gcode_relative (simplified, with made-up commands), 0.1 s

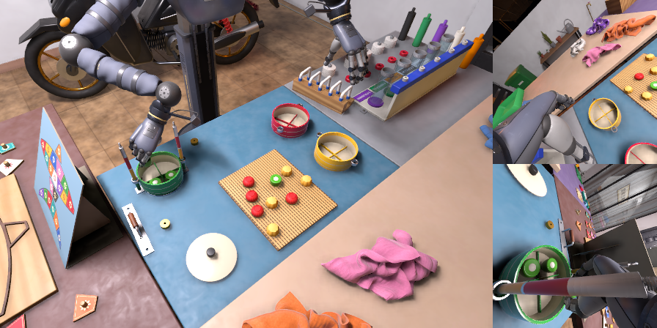R 448 -479 95, -27 -32 -91, 69 -73 5, 18, tips 16 23 124, 15 68 125, 7 44 66, -10 41 59, -22 41 54. L 630 126 293, 0 0 -100, -100 0 0, 96, tips 15 12 123, 21 -106 124, 4 -106 125, -13 -107 122, -28 -104 102. Base. Camera 1145 -573 818, -53 37 -76, 56 83 1

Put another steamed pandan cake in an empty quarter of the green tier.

T1 G91 G1 X0.3 Y-0.4 Z-15.1 A0.0 B0.0 C0.0 S3.4
